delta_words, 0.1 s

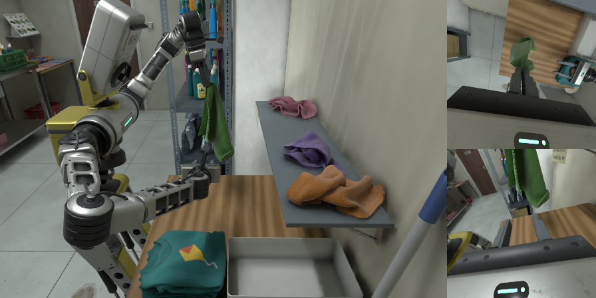R -70 486 863, 2 22 97, 100 1 -2, 43. L -66 266 1060, 21 98 0, -2 0 -100, 4. Base. Camera 1559, 0 45 89, 100 1 0

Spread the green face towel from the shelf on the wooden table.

R up 6 away 28 tipaway 2 close 4 L up 1 tipaway 0 close 2 B500500500
